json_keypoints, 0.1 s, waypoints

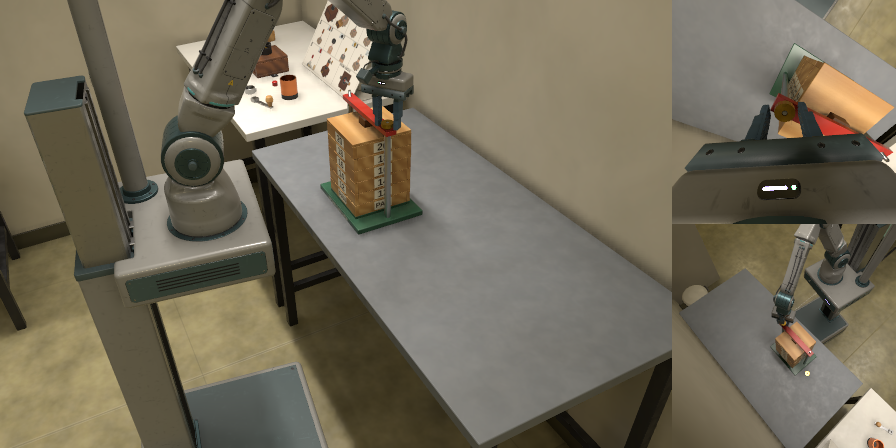R 511 145 290, 1 -1 -100, -65 76 -1, 39. Base. Camera 57 -1076 950, 20 78 -59, 96 -28 -5
{"arm": {"points": [509.7, 145.8, 409.7, 529.9, 122.1, 290.1, 491.5, 167.1, 289.3]}, "base": [0.0, 0.0, 0.000]}

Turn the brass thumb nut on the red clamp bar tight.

{"arm": {"points": [508.8, 146.2, 409.3, 539.5, 140.1, 289.8, 481.2, 150.5, 288.9]}}
